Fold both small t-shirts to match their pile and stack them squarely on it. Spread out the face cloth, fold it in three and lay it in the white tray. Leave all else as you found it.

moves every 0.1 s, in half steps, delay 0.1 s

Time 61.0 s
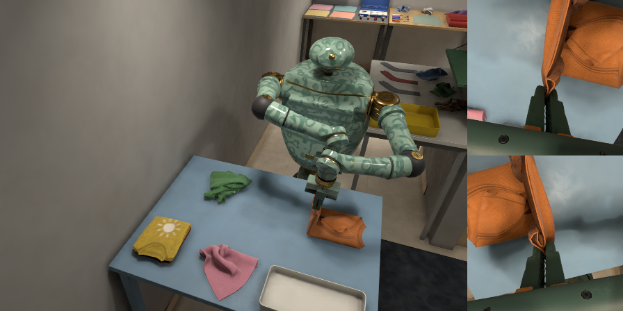C536 R589725513490599496406492534004e530653542 L576725480492600503593509465004e653679487

R497498503 L496500501 B500500501
R491498503500502503500 L490500504 B500501503
R487500504 L484498507499502501500 B500502506
R484500507500504500500 L482498507499504501500 B500503508
R480498508500506500500 L474498508500504500500 B500504511
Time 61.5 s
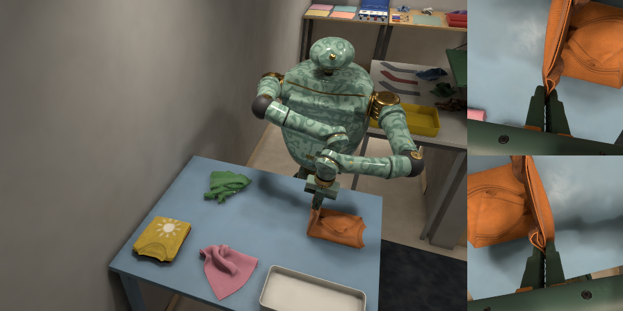C536 R589725513489599496406491534004e529652541 L576725481492600503593509465004e652679487

R474498508500506500500 L467500510500506500500 B500505513
R470500510500506500500 L465500512500506500500 B499505515
R467500510501506501500 L460500514499506501500 B499506517
R465498512501508501500 L455498517499508501500 B500507518
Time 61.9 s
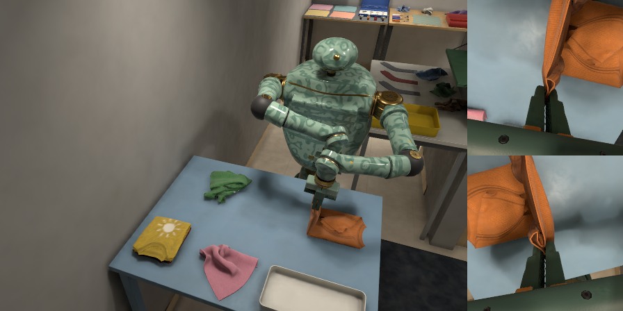C536 R589725513489599496407491535004e529651539 L576725480492600503593508465004e652679488

R462498512500508500500 L453498515501508501500 B500507520
R457500514500508500500 L450500518501508501500 B499507521
R457500517501508501500 L448498521499508501500 B499507522
R457498517501510501500 L446498519499508501500 B500508523
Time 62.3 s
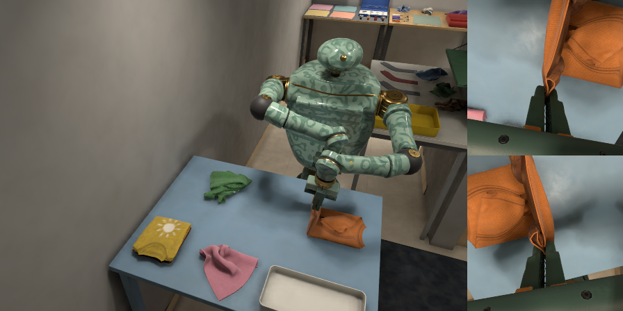C536 R589725513489599496407491535004e528650535 L576725480492600504593509465004e652679491

R457498514500510500500e459500515 L446498517499510501500 B500508523
R457500514500510500500 L446500517499510501500 B499508523
R455500517501508501500 L446498519499508501500 B499508522
R457498517501508501500 L448498521500508500500 B499508522
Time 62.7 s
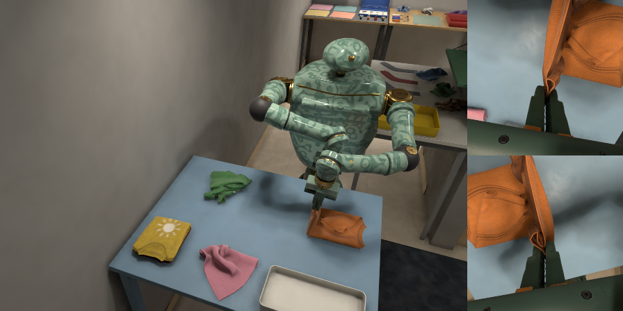C536 R589725513490599496407492535004e527649531 L576725480492600503593509465004e651679495

R459498512500510500500 L450498518500508500500 B500508522
R462500512500508500500 L453500515499508501500 B500507520
R465500512501508501500 L456498515499508501500 B499506518
R467498512501508501500 L459498515499506501500 B499506517
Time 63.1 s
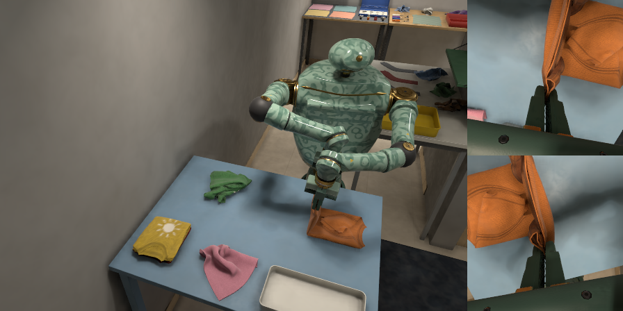C536 R589725513490599496407492534004e527648528 L576725480492600503593509465004e649678500

R472498511500506500500 L465498512499506501500 B500506516
R476500507500504500500 L470500510 B500505513
R479500507501504501500 L474500508500504500500 B500504511
R483498508500504500500 L477498508 B500503509
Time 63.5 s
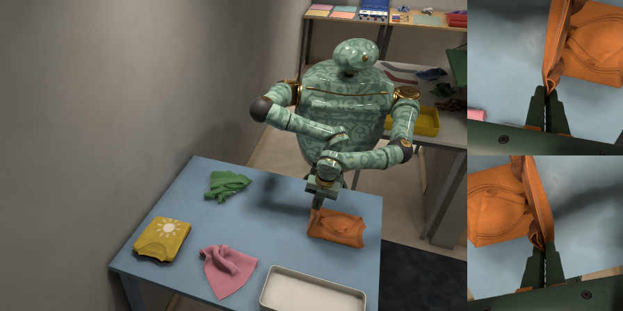C536 R589725513490599497407491534004e527647526 L576725480492600503593509466004e649678504

R487498504 L484498507499502501500 B500502506
L491498503 B500501504
R499500501
hold
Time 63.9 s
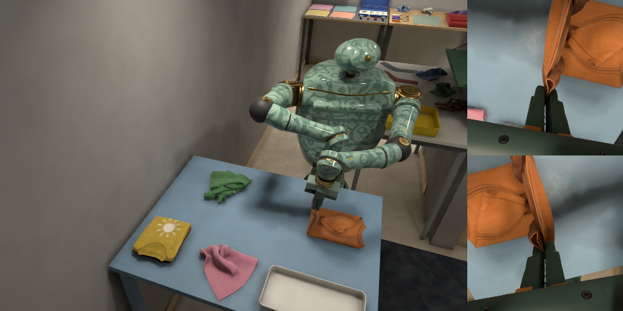C536 R589725513490599496406492534004e527647525 L576725480492600503593509466004e648677506

hold
hold
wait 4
Le504482496
Le504466493
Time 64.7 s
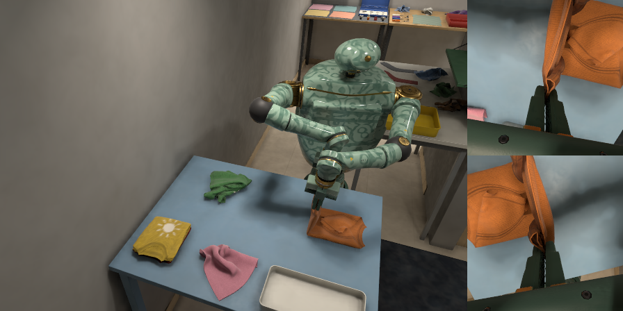C536 R589725513490599496406491534004e527647525 L576725480491600503594509466004e648677506

Le503462494
R501500501 Le504470496
R507500499 L507500499
R513502496500500503500 L513502496500500503500
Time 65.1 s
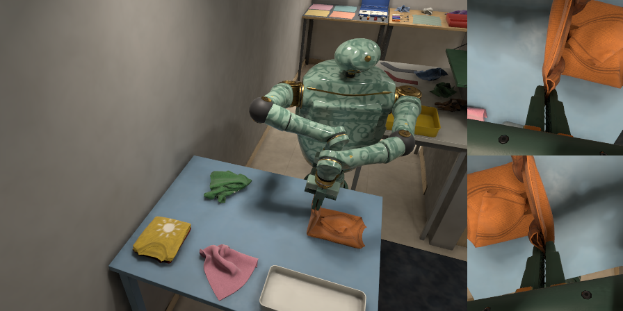C536 R589725513490599496406491534004e527647525 L576725480492600503594509466004e649670505

R521506493501500504500 L521504493501500504500
R528508492503500506500 L528508492503500506500
R534510489503500506500 L534512489503500506500
R538512488503500506500 L538514488503500506500
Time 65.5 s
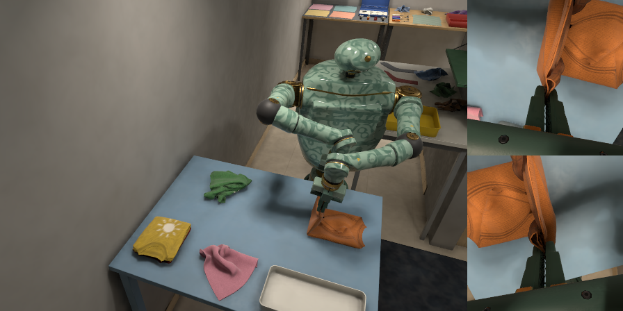C536 R595727510486599498407487534004e536647521 L582727478488599504593513466004e657672502

R540514486501500507500 L541514488504500507500
R541514488503500509500 L541514488504500507500
R538516488503500509500 L538516488503500509500
R534518489501500507500 L534518489503500509500e545514495
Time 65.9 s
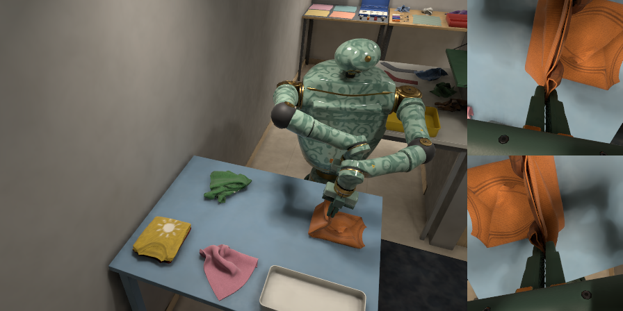C536 R603730508480598500408481534004e546648519 L590730476483598506592518466004e666675500

R533520490503500509500 L533522490506500509500
R533524490504500510500 L533526490504500510500
R533530488504500510500 L534530489503500511500
R531534489503500511500 L533532490504500513500
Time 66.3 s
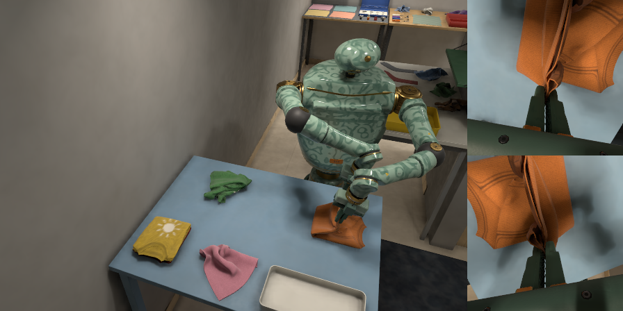C536 R611735505473596503409474533004e559652517 L598735473476597509591526467004e675680500

R530536490503500511500 L531536492506500511500
R528534492504500510500 L528536492504500510500
R524530493503500509500e545538503 L524532493504500510500
R518528496503500509500e534544503 L520526494504500510500
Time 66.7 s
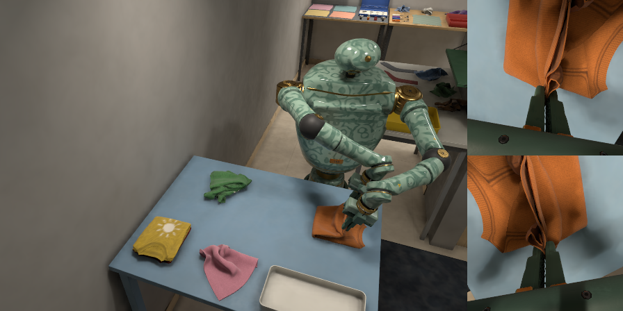C536 R617743503465593506412465533004e572659517 L604743471468594512588534468004e684687501

R513526496503500509500e530542504 L516524496503500509500
R513522496501500507500e525536506 L513524496501500507500
R511520497501498507500e524532507 L511520497501498507500
R510520499501498507500e523532509 L510520499501498507500
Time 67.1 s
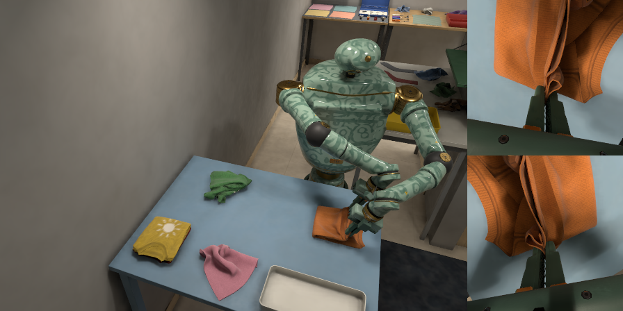C536 R620749502460591508414459532004e579668518 L608749470462591514586541468004e688692503

R510518499501500507500e524528510 L510518499501500507500
R507516499501500507500e521528510 L508516500503500506500
R507514499501500504500e514526509 L507514499503500506500
R506512500500500503500e513522507 L504512499501500504500
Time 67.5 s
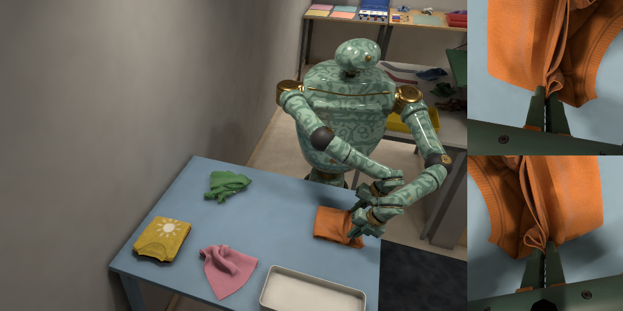C536 R622753501455589509416454531004e584675520 L610753470458589516584545469004e690695505

R504508501500500503500e508518506 L503506500500500503500
R501504501e503514503 L503502500
R500502500501500501500 L501502501
hold
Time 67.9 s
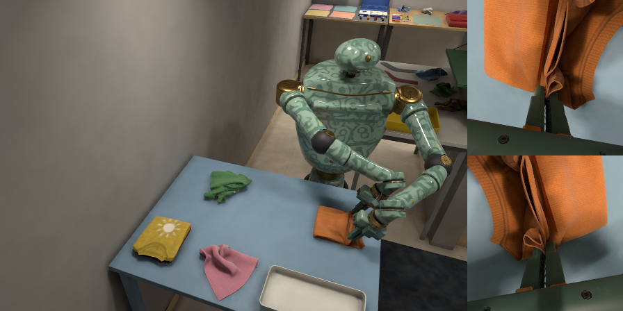C536 R623755501454588510417453531004e586679521 L610754469456588516583547469004e691697506

hold
R503502500497500497500 L500500500
R507502499497500494500e490510499 L501502499500500497500
R510504499497500491500e484516498 L503506500499500493500
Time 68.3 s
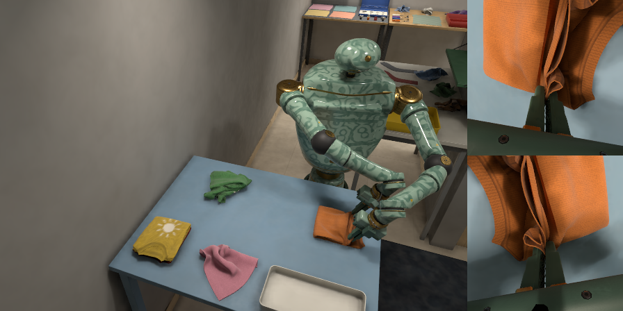C536 R624755501455589509417454531004e586680521 L610755469456589516583546469004e691697506

R513506496496500490500e486514500 L503506500497500491500
R510506496496500490500 L503504500497500494500
R507504499497500491510 L503502500497500494510
R503500500499500496504 L499500501497500497504
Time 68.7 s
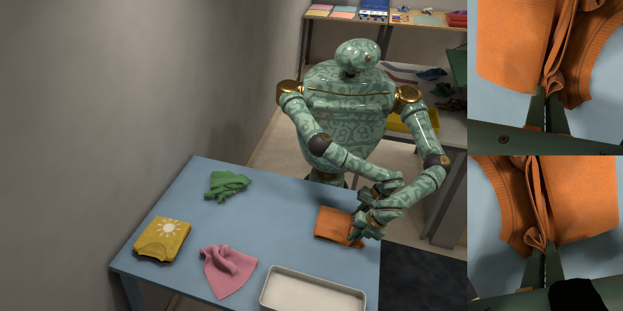C536 R626756500461592507414461532004e583683521 L611756469461591515585542469005e690696505

R499498501499500499507 L496498501
R494498503500500500500 L494496503500500500503
R493496504500500500514 L493494504500500500515
R493496504 L493496504
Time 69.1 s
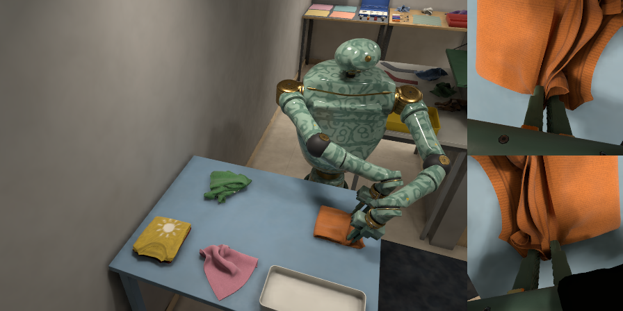C536 R625756500462592506413462532022e582682520 L610756469462591514586541468020e689696505

R494496503
R500498500499500499500 L500498500500500497500
R507500499499500496500 L507498499499500496500
R513500496497500491500 L513500496497500491500
